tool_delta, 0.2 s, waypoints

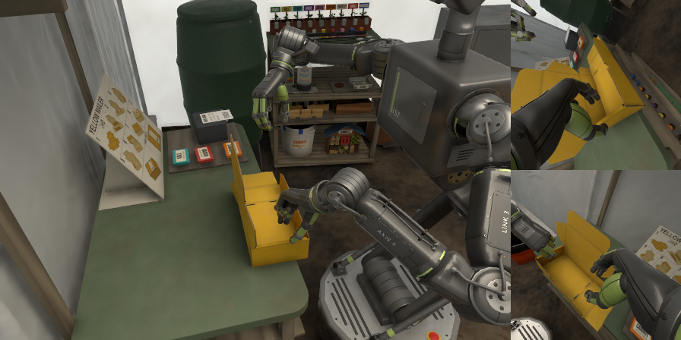R 37 473 853, 16 94 -30, -83 -4 -56, 36, tips 15 21 124, 24 72 125, 6 72 125, -10 41 65, -21 38 59. L 58 622 611, -43 89 -13, 26 -1 -96, 49, tips 15 -15 124, 24 -79 126, 7 -79 125, -10 -40 67, -21 -39 60. Base. Camera 1504, -2 59 81, 100 3 0

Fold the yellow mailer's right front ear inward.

R460441579498521489499t500500500i499500499m500500500r500500499l501500499 L496478502485524481501t500500500i500500500r500500498l500500500 B500499500
